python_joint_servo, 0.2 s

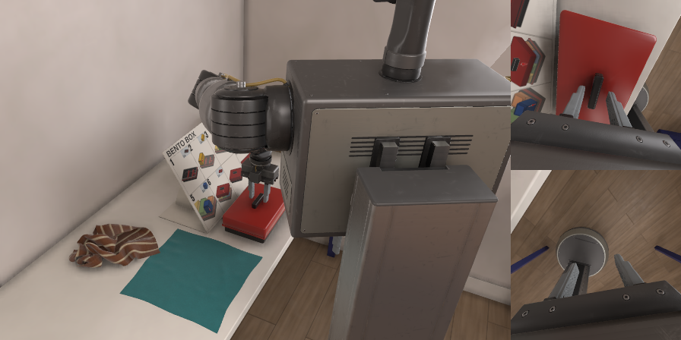R joints 69 3 -121 106 -65 -29 -16, 315 -59 91, 0 0 -100, 48 -88 0, 66. L joints 75 12 -118 64 -58 0 -64, 556 172 95, -2 1 -100, -49 -87 0, 40. Torso joints 935. Base. Camera -643 302 977, 84 -8 -54, -8 -100 2
right.servo_j([1.201, 0.045, -2.105, 1.853, -1.137, -0.503, -0.278])
right.gripper.move(0.066)
left.servo_j([1.313, 0.209, -2.052, 1.125, -1.009, -0.001, -1.113])
left.gripper.move(0.040)
torso.move(0.935)
base.move(0.000, 0.000, 0.000)

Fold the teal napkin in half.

right.servo_j([1.201, 0.045, -2.105, 1.853, -1.137, -0.504, -0.277])
left.servo_j([1.359, 0.268, -2.009, 1.342, -1.068, -0.077, -0.992])
